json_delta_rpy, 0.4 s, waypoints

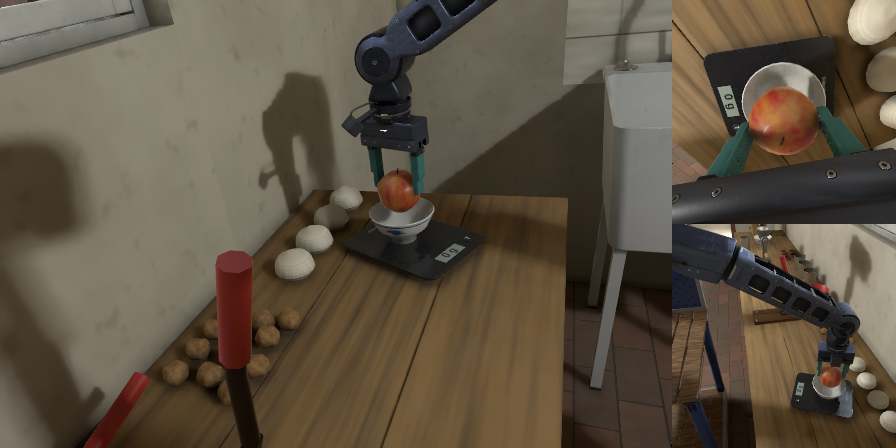R 370 754 932, 0 0 -100, 32 95 0, 74. Camera -442 489 1318, 79 39 -47, 37 -92 -15

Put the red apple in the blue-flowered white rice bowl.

{"arm": {"position": {"x": -0.9, "y": -0.1, "z": -37.9}, "grip": 0.55}}
